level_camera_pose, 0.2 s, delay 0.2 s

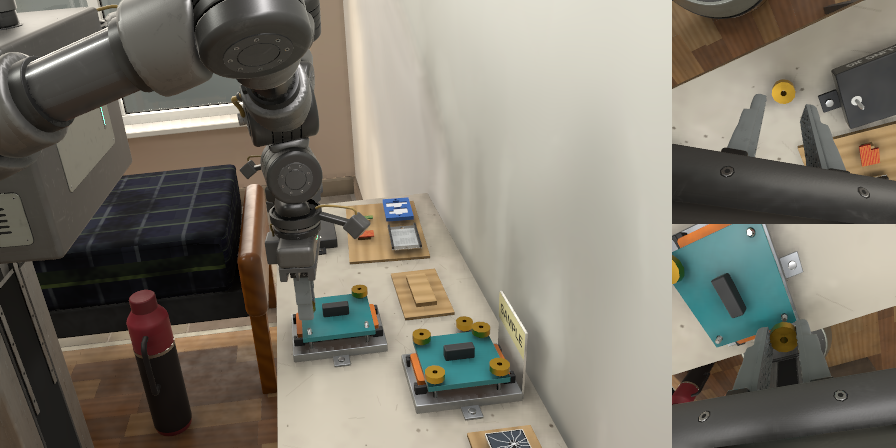R -82 502 767, 0 100 0, -4 0 -100, 23. L -109 534 1037, 0 100 0, 52 0 86, 34. Camera 592, -4 44 90, 100 8 0
R479626442500600500496500400023 L473633509500600500552500586034

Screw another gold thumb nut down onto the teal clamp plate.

R479630442500600500501500400000
